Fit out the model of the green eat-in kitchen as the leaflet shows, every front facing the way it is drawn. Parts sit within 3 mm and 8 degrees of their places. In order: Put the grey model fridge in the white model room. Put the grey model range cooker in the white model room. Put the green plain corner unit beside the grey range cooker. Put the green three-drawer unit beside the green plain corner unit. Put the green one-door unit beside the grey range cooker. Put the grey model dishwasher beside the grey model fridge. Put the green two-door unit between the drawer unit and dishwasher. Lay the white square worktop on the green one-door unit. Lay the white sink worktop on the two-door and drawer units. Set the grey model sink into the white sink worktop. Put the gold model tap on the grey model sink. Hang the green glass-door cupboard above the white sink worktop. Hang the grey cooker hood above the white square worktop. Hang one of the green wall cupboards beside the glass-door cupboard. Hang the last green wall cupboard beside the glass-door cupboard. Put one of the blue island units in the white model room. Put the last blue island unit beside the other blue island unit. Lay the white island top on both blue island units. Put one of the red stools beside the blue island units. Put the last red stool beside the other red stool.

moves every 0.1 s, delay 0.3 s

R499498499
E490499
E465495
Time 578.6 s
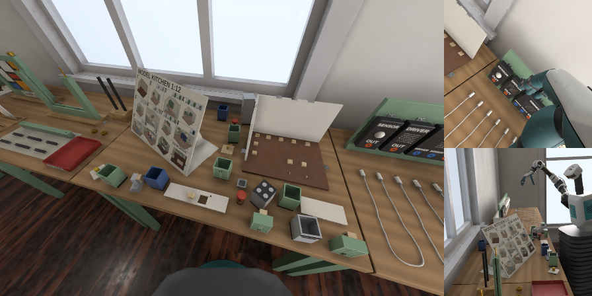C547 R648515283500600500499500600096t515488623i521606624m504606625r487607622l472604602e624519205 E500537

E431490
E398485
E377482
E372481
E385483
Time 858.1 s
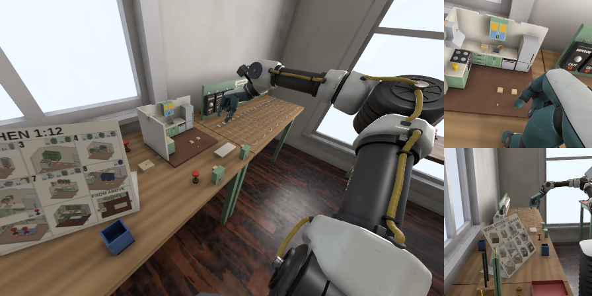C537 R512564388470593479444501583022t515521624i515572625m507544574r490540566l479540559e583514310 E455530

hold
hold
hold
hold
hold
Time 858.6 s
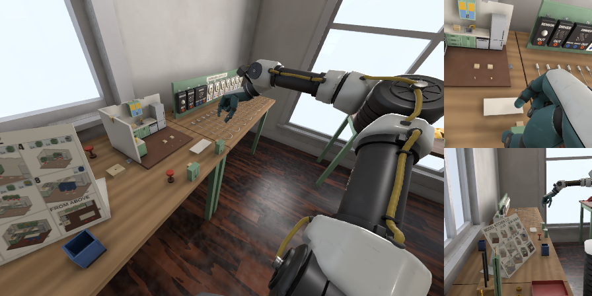C537 R512564388470593479444501583022t515521624i515572625m507544574r490540566l479540559e583514311 E455530

R500499496t500499500i500501500
R494506488501498499500t500492500i500509500
R486514479501495498500
R479520468502492498500
R474523462503489497500
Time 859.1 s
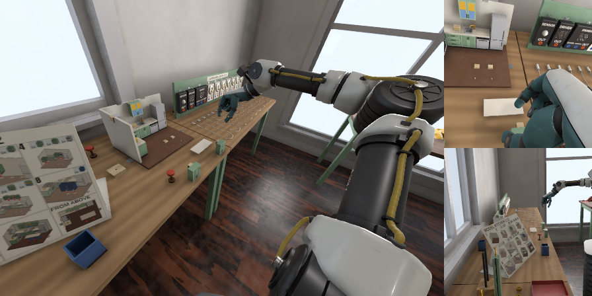C537 R512564388470593479444501583022t515521624i515572625m507544574r490540566l479540559e584515310 E455530

R471525456503487497500
R471525456504485496500
R470528457504484496500
R471530461505484496500
R474533468504486497500
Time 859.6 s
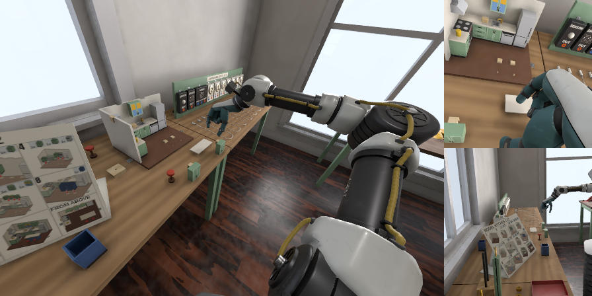C537 R502574374477595478433501574034t515513624i515581625m507544574r490540566l479540559e590527312 E455530

R477532476503488498500
R483529487502492499500
R488523494502495499500
R494513498
R498504499501499500500
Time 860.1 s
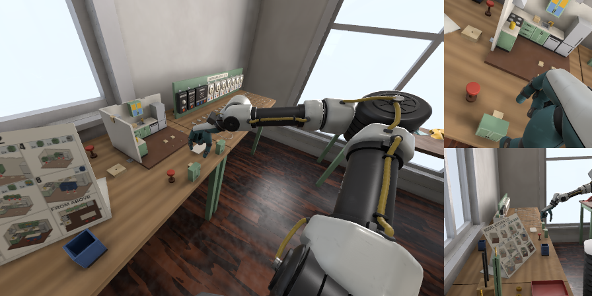C537 R490590357488597481417501555034t515513624i515581625m507544574r490540566l479540559e583519314 E455530

hold
hold
hold
hold
hold
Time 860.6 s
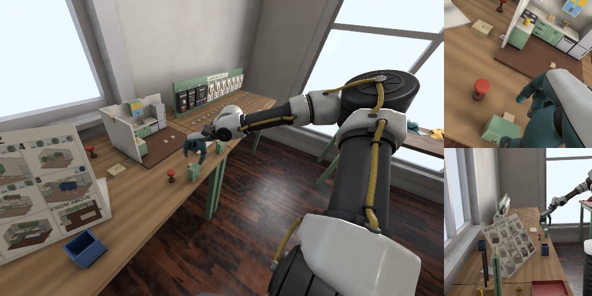C537 R487596356490598482414501551034t515513624i515581625m507544574r490540566l479540559e576514315 E455530

R500498499
hold
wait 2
R501508498
R501517498
R500523498
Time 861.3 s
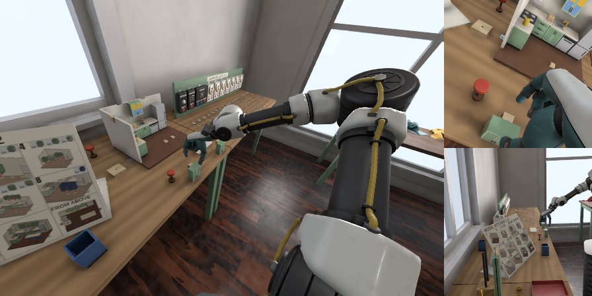C537 R487596356490598482414501551034t515513624i515581625m507544574r490540566l479540559e576514315 E455530

R500520499
R500516498
R500512498
hold
hold
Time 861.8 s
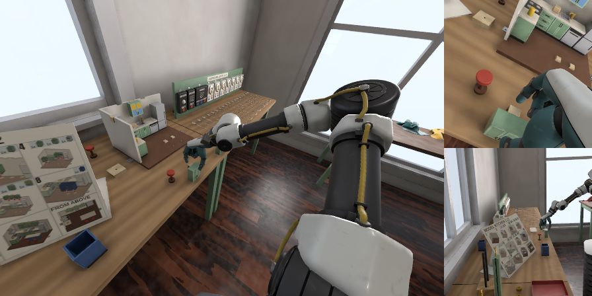C537 R487605356490598482414501551034t515513624i515581625m507544574r490540566l479540559e576519318 E455530

R500499498
hold
R500499498
Rt500507500i500495500
hold
Rt500506500i500495500
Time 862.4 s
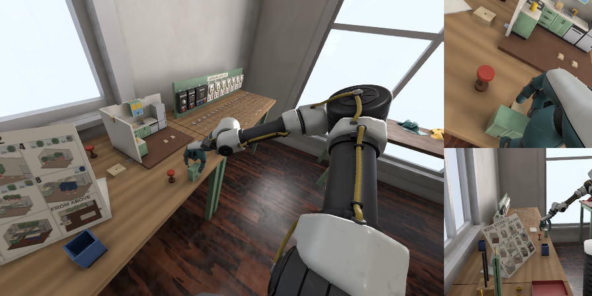C537 R487608356490598482414501551034t515513624i515581625m507544574r490540566l479540559e576522319 E455530

Rt500504500i500495500
Rt500504500i500495500
Rt500504500i500495500
Rt500501500i500499500
Rt500505499i500494499m500500499r500500499
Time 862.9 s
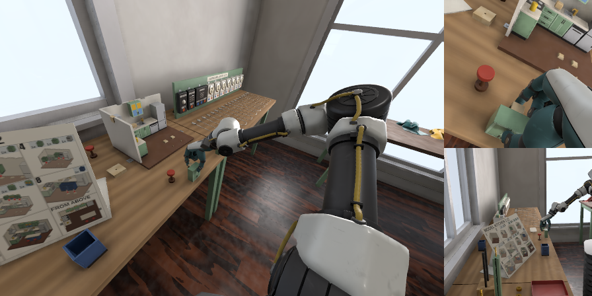C537 R487608356490598482414501551023t515521625i515574625m507544574r490540566l479540559e576521319 E455530

Rt501510498i501489498m500500497r500500497l500500497
Rt501513497i501487497
R501493497t501512497m500500497r500500497
R502484496500501500500t501514497i502486497m500500497r500500497l501501498
R506471498500503500500m500500497r500500497l501501498
R510460502500506500500m500500497r500500497l501501498
R515453509500508500500m500500497r500500497l500500498
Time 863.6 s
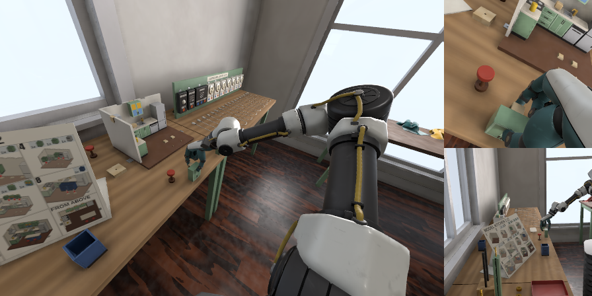C537 R488607356490598482414501551020t515523624i515572625m507544570r490540562l479540556e576521319 E455530

R518451517500510500500
R520452524500510500500m500500497r500501498l500500498
R520453529500510500500
R520454532500510499500
R520455533500510499500m500501498r499501499l500501499
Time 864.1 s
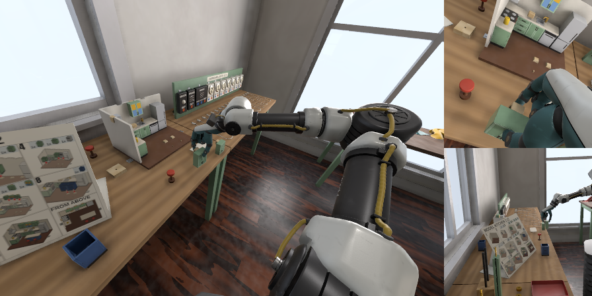C537 R493587361487598483421500561020t515523624i516572625m507544566r490540558l479541553e587527314 E455530

R521455534501510500500
R521457534501509500500
R521457533500509500500r500502499
R519457531500508499500
R516460526500506500500
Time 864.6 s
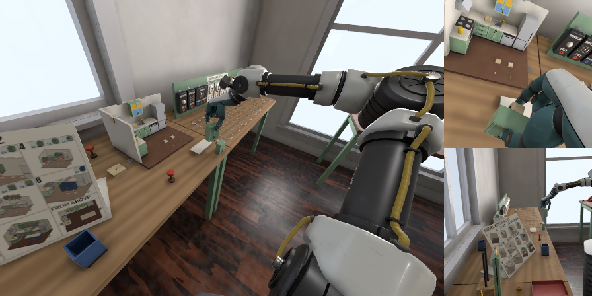C537 R503566378485598486432500574020t515523624i516572625m507545563r490541557l478542551e583511309 E455530

R514465521501504500500
R510475514501503500500
R506486506
hold
hold
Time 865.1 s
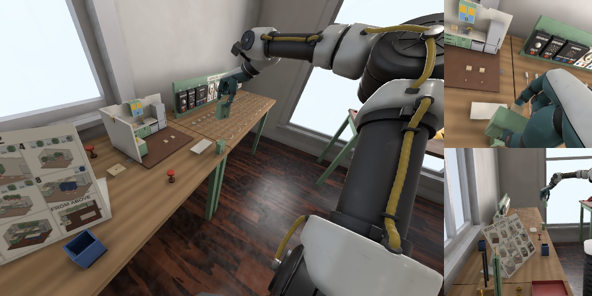C537 R511548392484598487440500580020t515523624i516572625m507545562r490543556l478542551e570498306 E455530

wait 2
B500500501
B503499507
B508497520
B515494535
B520493550
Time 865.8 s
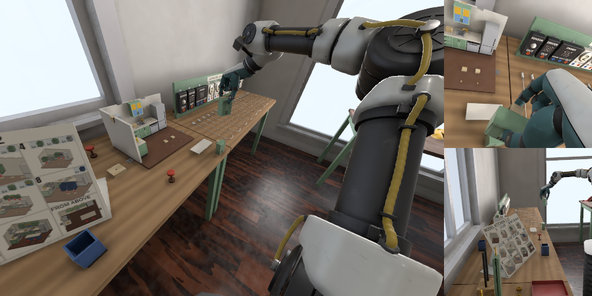C537 R512547393484598488441500581020t515523624i516572625m507545562r490543556l478542551e568497306 E455530

R497501502499500500500 B525491561
B528491569
B530490575
B531490577
B531490577
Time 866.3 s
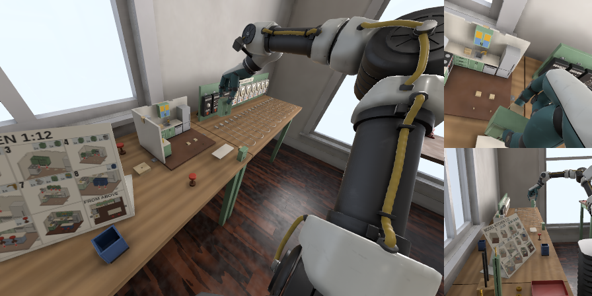C537 R511547393483598487441500581020t515523624i516572625m507545562r490543556l478542551e570497304 E455530

B529491571
B526491565
R501497496 B522492554
B517494542
B511496528
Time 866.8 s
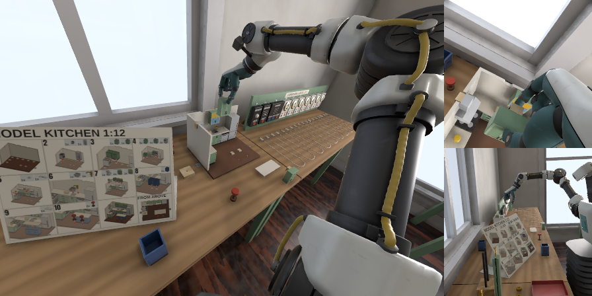C538 R512547393484598487441501581020t515523624i516572625m507545562r490543556l478542551e570497303 E455530

hold
hold
hold
hold
hold
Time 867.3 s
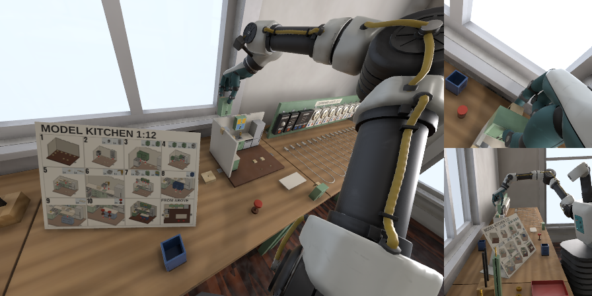C538 R512547392484598487441501581020t515523624i516572625m507545562r490543556l478542551e569497305 E455530

hold
hold
hold
hold
hold
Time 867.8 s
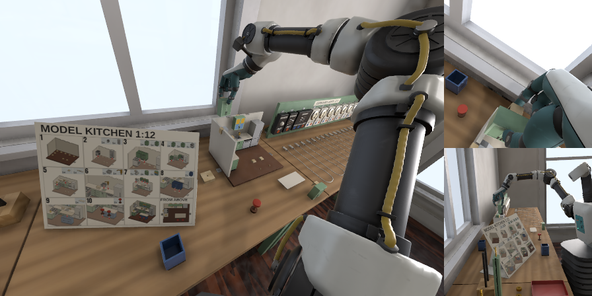C537 R512547393483598487441501581020t515523624i516572625m507545562r490543556l478542551e568497306 E455530

hold
R505506504500501500500
R510514510500503500500
R517523517500505501500
R519525520500507501500
R518526519501507500500
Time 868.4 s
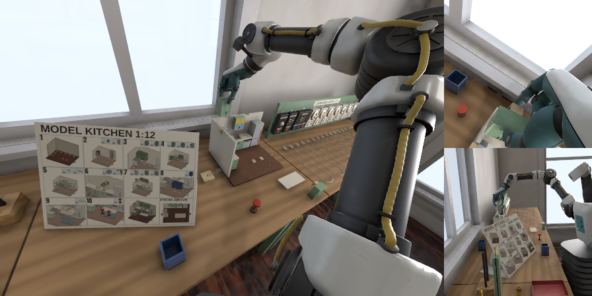C537 R512547393483598487441501581020t515523624i516572625m507545562r490543556l478542551e568498307 E455530

R513524516501506500500
R508521511501505500500
R504516507
R502509502500502500500
hold
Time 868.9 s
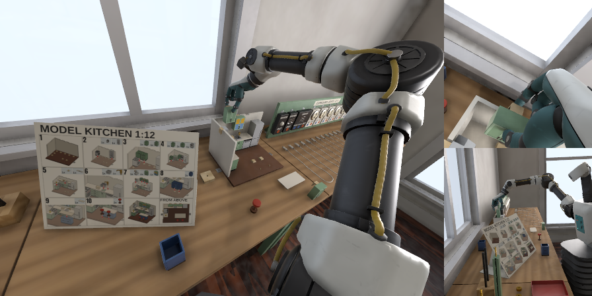C537 R520560403481598489450500586020t515523624i516572625m507545562r490543556l478542551e571506312 E455530

hold
hold
hold
hold
R500498497
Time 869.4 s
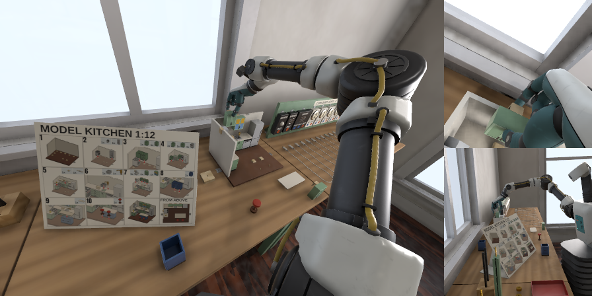C537 R521565405481598490452500588020t515523624i516572625m507545562r490543556l478542551e571508314 E455530

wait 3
R500500501
R499502504
R499505503
R499507500
R501508497
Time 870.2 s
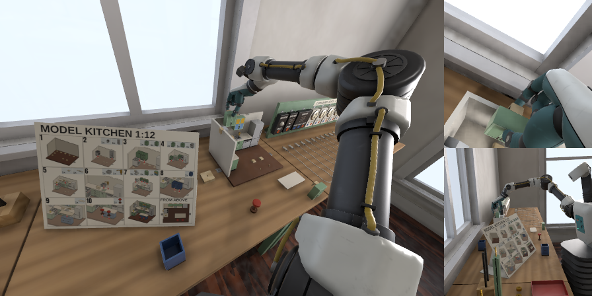C537 R521565406481598490452500588020t515523624i516572625m507545562r490543556l478542551e570508314 E455530

R501507497500500500500
R500507497
R500508497
R500509497
R500508498
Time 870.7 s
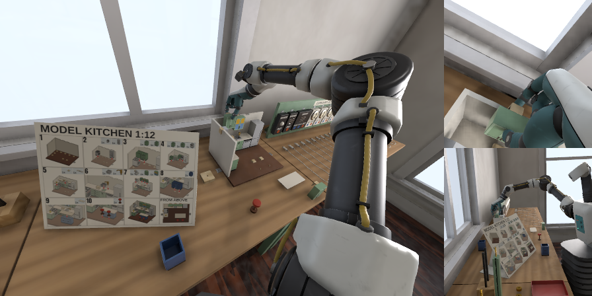C537 R521570407481598489452500588020t515523624i516572625m507545562r490543556l478542551e569509315 E455530

R500504498
hold
hold
hold
Rt501507499i500493499
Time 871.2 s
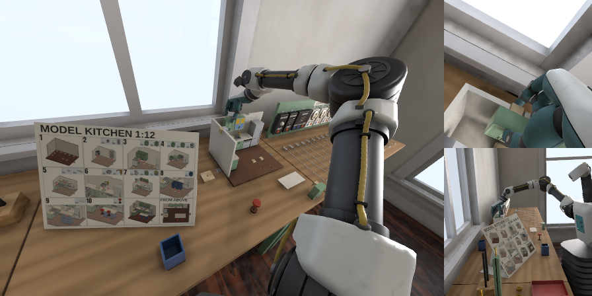C537 R520574407481598489452500588020t515523624i516571625m507545562r490543556l478542551e569511316 E455530

Rt500501500i500500501
Rt500498500i500502500
Rt500496500i500504500
Rt500493500i500506500m500499503r500499502l500499501
Rt500494500i500505500m500499507r500497503l500498504
Rm500499508r500499505l500499503
Rt500499500m500500506r500499503l501499505
R500495497m499500505r500500502
R500488497r500500502l501499504
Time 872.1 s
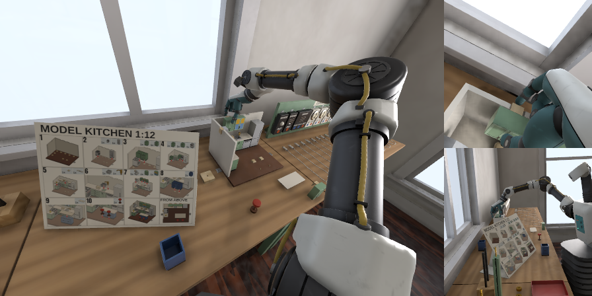C537 R520574407481598489452500588030t515516625i515578626m507544566r490542558l478540553e569511316 E455530

R498482494501498499500m500500502r500500502l500500502
R495478489501495498500r500500502l500500502
R491479483502493497500r500500502
R488482481502493497500r500500502
R490488484501494498500r500500502
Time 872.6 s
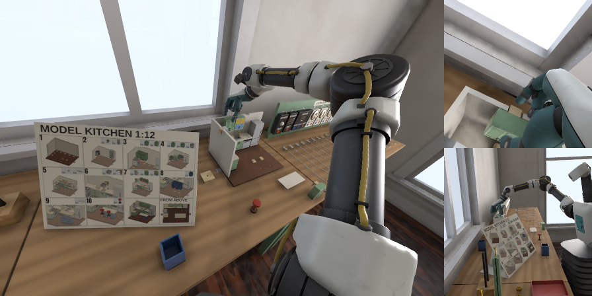C537 R520571407481598489452500588032t515515625i515579626m506543574r490541563l479539559e569509316 E455530

R495493491
R498497496
hold
hold
Rr500499500 B500500499
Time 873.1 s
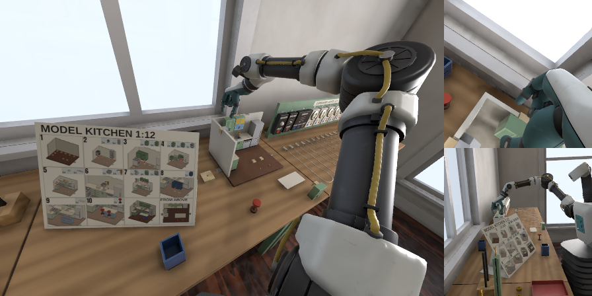C537 R516564401486598490443500582032t515515625i515579626m506543574r490541566l479539560e569505313 E455530

B497499492
B492497480
B485494464
B479492450
B474490439
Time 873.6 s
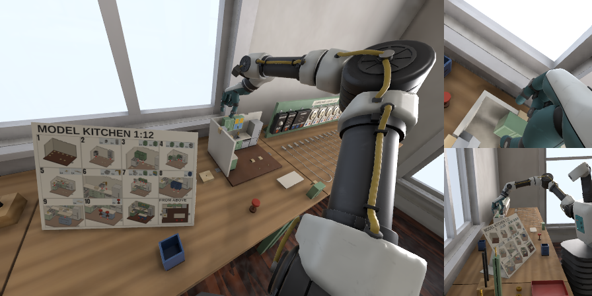C537 R516564401486598490443501582032t515515625i515579626m506543574r490540566l479539560e569505313 E455530

B471489431
B469489426
B469489423
B469490425
R500498497 B471490430
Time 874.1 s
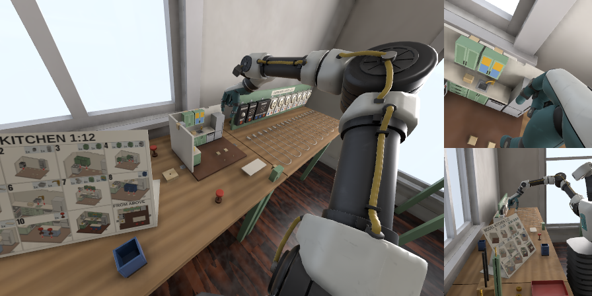C537 R516564400486598490443500582031t515515625i515579626m506543574r490540566l479539560e566505314 E455530

B474491438
B480492449
B486494464
B492497479
hold
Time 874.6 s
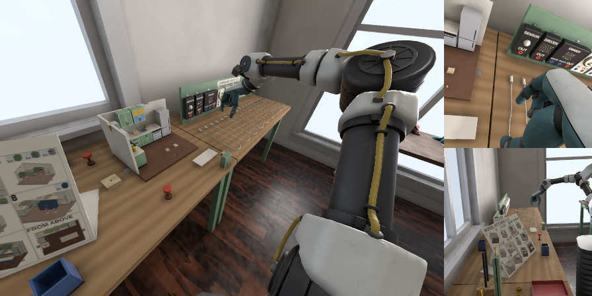C537 R516564401485598490443500582032t515515625i515579626m506543574r490540566l479539560e566505314 E455530

hold
hold
hold
hold
hold
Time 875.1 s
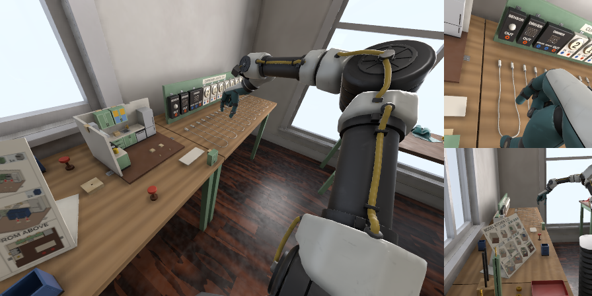C537 R516564401486598490443500582032t515515625i515579626m506543574r490540566l479539560e570505313 E455530

hold
hold
R495508491501497499500t500498500i500502500
R491519483502494498500
R486530473503490497500i500501500
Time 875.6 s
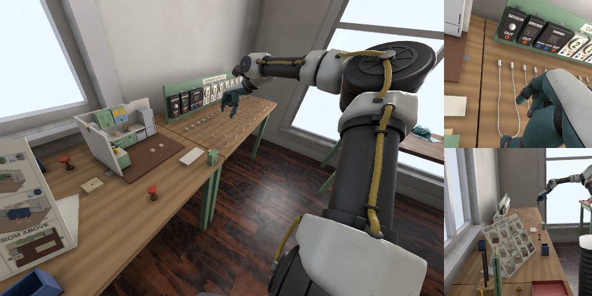C537 R516564401486598490443500582032t515515625i515579626m506543574r490540566l479539560e570505313 E455530

R483534468504486496500
R481537465505483495500
R481538466506481494500
R483538472506483495500
R487537480505486497500
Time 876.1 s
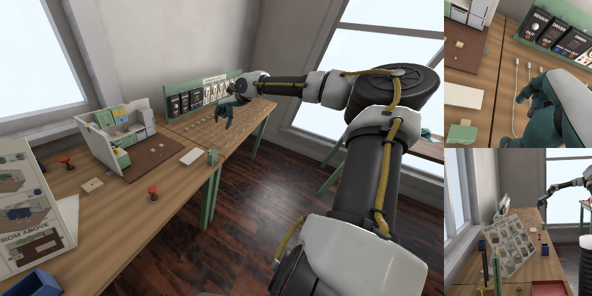C537 R511576391492599492432500573034t515513625i515581626m506543574r490540566l479539560e577511313 E455530

R492532488503490498500
R496524494502493499500
R499512498
R500504498501499500500
hold
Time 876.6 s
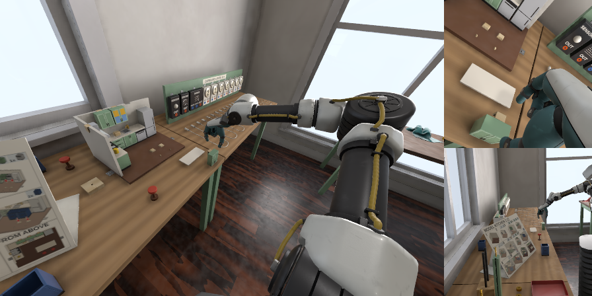C537 R505594382500600499416500555034t515513625i515581626m506543574r490540566l479539560e583523316 E455530

hold
hold
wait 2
R500498499
hold
hold
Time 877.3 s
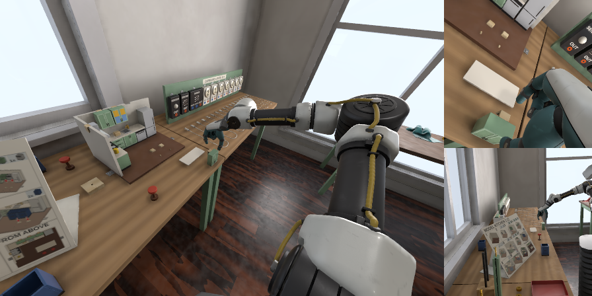C537 R505596382500600500415500553034t515513625i515581626m506543574r490540566l479539560e582524317 E455530

hold
R501508498
R501517497
R501522497
R501520498
R500516498
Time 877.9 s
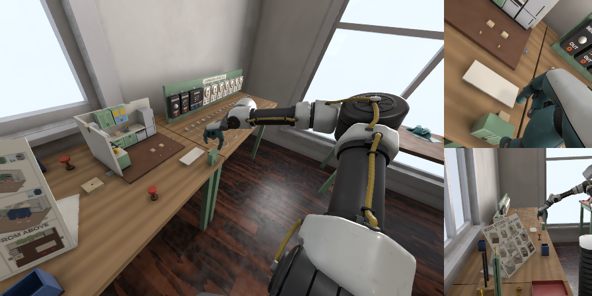C537 R505597382500600500415500553034t515513625i515581626m506543574r490540566l479539560e582524317 E455530

R500512498
R500506498
hold
hold
hold
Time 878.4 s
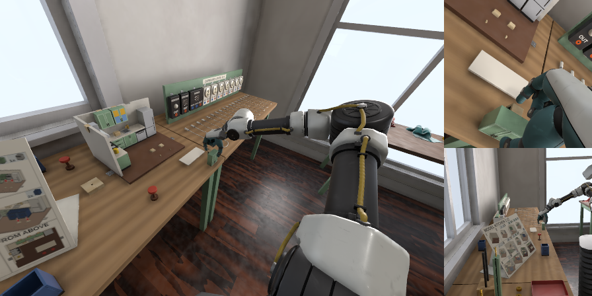C537 R505607382500600500415500553034t515513625i515581626m506543574r490540566l479539560e581528319 E455530

Rt501505500i500495500
hold
Rt500505500i500495500
Rt500504500i500495500
Rt500504500i500494500
Rt500504500i500494500
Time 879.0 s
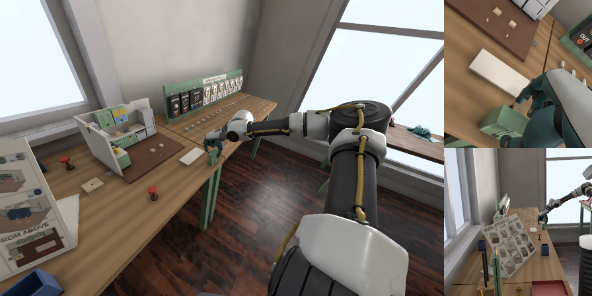C537 R505608382500600500415500553029t515516625i515577626m506543574r490540566l479539560e581528319 E455530

Rt500504500i500497500
Rt500503499i500496499
Rt500508498i501491498m500500498r500501498l500500498
Rt501513497i502486496m500500497r500500497l501500497
R500492498m500500497r500500497
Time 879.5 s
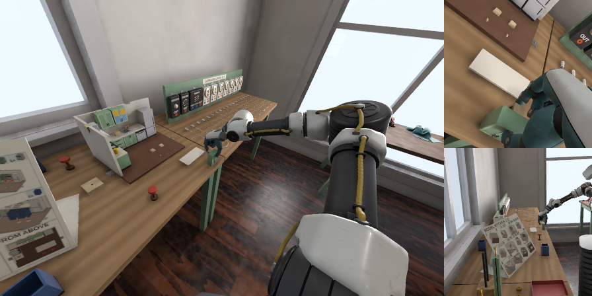C537 R505608382500600500415500553022t515520625i515572626m506543574r490540566l479539560e581528319 E455530

R501481499500502500500t501513497i501487497m500500497r500500497l501501497
R503467502500505500500m500500497r500500497
R507455508500509500500m500500497r500500497l500500498
R511448515500513500500t501513498m500500497r500500497l500500498
R514445521500515500500
R517445525500516500500m500500497r500501498l500501498
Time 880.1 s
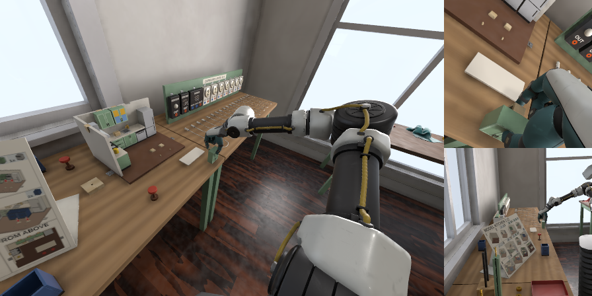C537 R505602382500600500417500556020t515521624i515570625m507544569r490540561l479540555e583528318 E455530

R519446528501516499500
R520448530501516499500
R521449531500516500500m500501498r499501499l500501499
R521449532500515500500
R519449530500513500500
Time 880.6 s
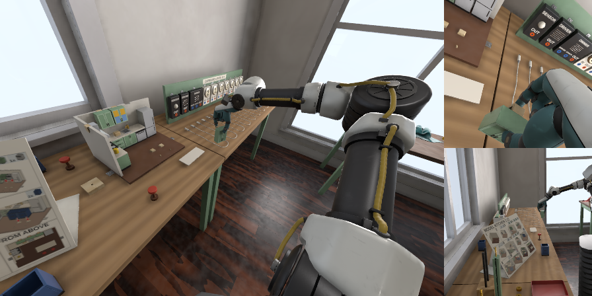C537 R512577394500600500433500574020t515521624i515570625m507544565r491541558l479541552e579514313 E455530

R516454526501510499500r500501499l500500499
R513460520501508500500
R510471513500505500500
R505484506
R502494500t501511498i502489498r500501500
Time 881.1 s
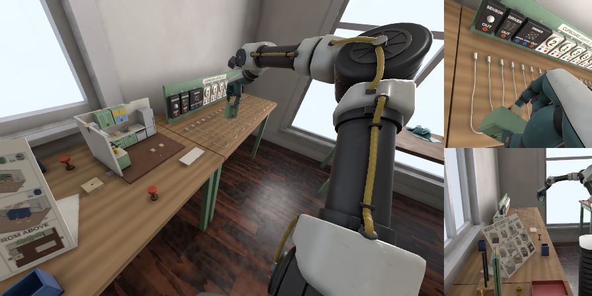C537 R521554409500600500451500587021t515521624i515570625m507545563r490542557l478542551e562501312 E455530

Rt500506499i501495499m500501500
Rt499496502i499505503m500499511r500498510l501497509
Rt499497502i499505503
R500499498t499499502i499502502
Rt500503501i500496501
